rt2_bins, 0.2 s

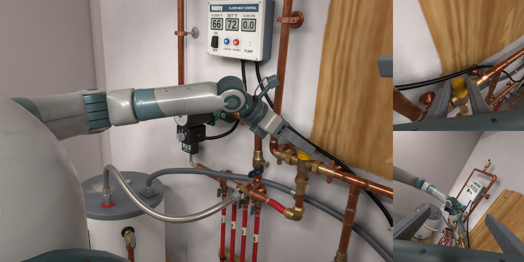R 560 -119 1455, 26 96 -13, 91 -20 37, 128. L 853 201 1153, 72 -39 -58, -47 -88 0, 35. Camera 66 -263 1484, 63 71 -32, 75 -66 1

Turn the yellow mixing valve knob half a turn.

0 128 128 128 128 128 128 0 128 127 128 129 127 165 206
